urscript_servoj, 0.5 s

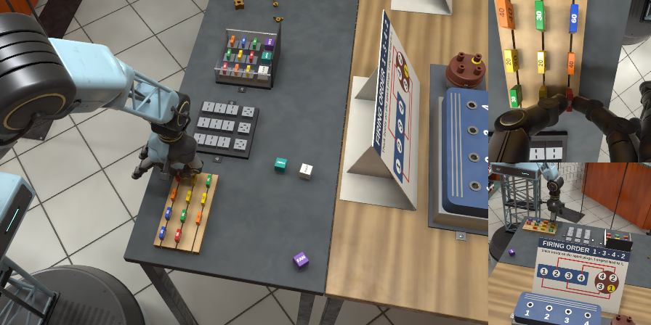R joints -24 45 31 117 -38 31 -101, 416 429 57, -7 -1 -100, -100 -5 7, 2, tips 0 -14 174, 30 104 172, 0 12 177, -30 103 172. Torso joints 552. Camera 795 -154 1177, -17 49 -85, 97 24 -5
servoj([-0.4184, 0.7888, 0.5331, 2.0461, -0.6615, 0.5358, -1.7682])
rq_move(251)
set_thumb([0.000, -0.014, 0.174])
set_index([0.030, 0.104, 0.172])
set_middle([0.000, 0.012, 0.177])
set_ring([-0.030, 0.103, 0.172])
set_torso([0.552])

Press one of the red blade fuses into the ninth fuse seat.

servoj([-0.4393, 0.7806, 0.6025, 1.9061, -0.5581, 0.6907, -1.8149])
rq_move(255)
set_thumb([0.000, 0.005, 0.165])
set_index([0.030, 0.100, 0.175])
set_middle([0.000, -0.018, 0.161])
set_ring([-0.030, 0.098, 0.176])
